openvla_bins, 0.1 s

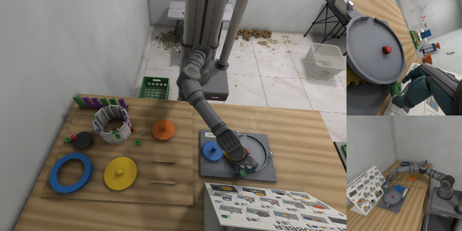R 288 229 702, -2 79 62, 100 4 -3, 24, tips 13 14 105, 13 64 105, 5 37 62. Base. Camera 1621, 0 -53 -85

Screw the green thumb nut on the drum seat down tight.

128 128 128 128 128 127 74 128 128 128 128 128 128 128 128 128 128 128 128
